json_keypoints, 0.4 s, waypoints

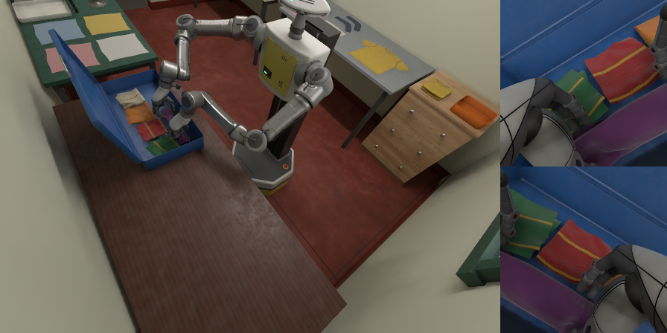R 628 -257 833, -20 13 -97, 98 -4 -21, 50, tips 13 18 134, 25 84 135, 7 84 135, -11 43 72. L 635 -101 833, -21 -11 -97, -98 4 20, 50, tips 13 -17 134, 26 -84 135, 7 -84 135, -11 -43 72. Base. Camera 926 662 1776, -42 -35 -84, -78 61 14
{"right": {"points": [652.1, -272.7, 949.7, 593.7, -255.7, 840.5, 662.1, -258.2, 826.0], "thumb": [13.2, 17.8, 134.2], "index": [25.3, 83.8, 135.3], "middle": [6.9, 84.0, 135.1], "ring": [-10.7, 43.3, 71.5]}, "left": {"points": [659.7, -87.7, 949.5, 600.4, -100.1, 840.1, 669.2, -102.6, 825.7], "thumb": [13.1, -17.3, 134.0], "index": [25.8, -83.8, 135.3], "middle": [6.9, -84.0, 135.0], "ring": [-10.6, -43.2, 71.6]}, "base": [0.0, 0.0, 0.000]}

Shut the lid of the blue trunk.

{"right": {"points": [653.3, -273.3, 977.8, 593.8, -256.0, 868.4, 667.4, -258.7, 853.7], "thumb": [12.4, 14.8, 134.2], "index": [25.3, 86.5, 135.3], "middle": [6.8, 86.7, 135.0], "ring": [-10.7, 43.0, 71.1]}, "left": {"points": [661.3, -88.6, 977.9, 600.7, -100.6, 868.3, 675.0, -103.4, 853.7], "thumb": [12.4, -14.8, 134.0], "index": [25.8, -86.4, 135.4], "middle": [6.9, -86.9, 135.0], "ring": [-10.6, -43.5, 71.3]}}
